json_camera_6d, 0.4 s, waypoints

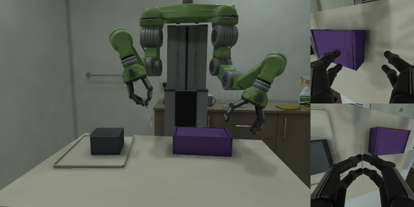R -41 -6 888, 35 93 14, 93 -34 -11, 0, tips 18 -5 145, 18 6 146, -18 7 146, -18 -5 145. L 332 79 887, -41 89 21, 90 43 -6, 97, tips 19 56 147, 18 -57 147, -18 -57 147, -18 57 147. Base. Camera 341, 0 -99 -17
{"right": {"position": [-0.041, -0.006, 0.888], "rotation": [0.056, -0.166, 0.984, 0.935, -0.338, -0.111], "gripper": 0.000, "thumb": [0.018, -0.005, 0.145], "index": [0.018, 0.006, 0.146], "middle": [-0.018, 0.007, 0.146], "ring": [-0.018, -0.005, 0.145]}, "left": {"position": [0.332, 0.079, 0.887], "rotation": [0.145, -0.165, 0.976, 0.900, 0.431, -0.061], "gripper": 0.097, "thumb": [0.019, 0.056, 0.147], "index": [0.018, -0.057, 0.147], "middle": [-0.018, -0.057, 0.147], "ring": [-0.018, 0.057, 0.147]}, "base": [0.000, 0.000, 0.000]}

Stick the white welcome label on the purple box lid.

{"right": {"position": [0.108, -0.002, 0.890], "rotation": [0.096, -0.168, 0.981, 0.902, -0.401, -0.157], "gripper": 0.000, "thumb": [0.018, 0.002, 0.142], "index": [0.018, -0.008, 0.138], "middle": [-0.018, -0.009, 0.138], "ring": [-0.018, 0.008, 0.139]}, "left": {"position": [0.333, 0.079, 0.887], "rotation": [0.144, -0.164, 0.976, 0.900, 0.431, -0.061], "gripper": 0.097, "thumb": [0.019, 0.056, 0.147], "index": [0.018, -0.057, 0.147], "middle": [-0.018, -0.057, 0.147], "ring": [-0.018, 0.057, 0.147]}, "base": [0.000, 0.000, 0.000]}
